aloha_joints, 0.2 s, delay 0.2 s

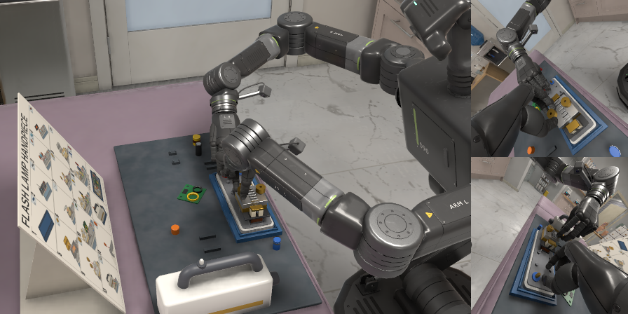R joints 100 67 -86 102 128 -52 -58, 523 -206 53, 5 25 -97, 21 94 26, 3, tips 15 34 123, 16 61 125, 6 44 74, -10 40 66, -21 39 60. L joints 107 11 -79 74 108 -71 -40, 547 -87 100, 0 1 -100, 20 98 1, 11, tips 16 -34 124, 24 -61 125, 5 -59 125, -9 -41 58, -21 -40 53. Torso joints 94. Camera 922 867 950, -28 -75 -60, -94 33 3
[1.867, 0.195, -1.375, 1.300, 1.893, -1.245, -0.705, 0.11, 0.016, -0.034, 0.124, 0.024, -0.061, 0.125, 0.005, -0.059, 0.125, -0.009, -0.041, 0.058, -0.021, -0.040, 0.053, 1.750, 1.164, -1.497, 1.785, 2.237, -0.913, -1.012, 0.04, 0.015, 0.034, 0.123, 0.016, 0.061, 0.125, 0.006, 0.044, 0.074, -0.010, 0.040, 0.066, -0.021, 0.039, 0.060, 0.094]

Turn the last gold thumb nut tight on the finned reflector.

[1.941, -0.136, -1.449, 0.687, 2.149, -1.778, -1.662, 0.01, 0.018, -0.059, 0.113, 0.022, -0.048, 0.120, 0.005, -0.046, 0.119, -0.010, -0.041, 0.057, -0.021, -0.041, 0.051, 1.739, 1.166, -1.500, 1.783, 2.238, -0.908, -1.026, 0.19, 0.013, 0.018, 0.126, 0.016, 0.061, 0.125, 0.006, 0.044, 0.075, -0.010, 0.040, 0.066, -0.021, 0.039, 0.060, 0.093]
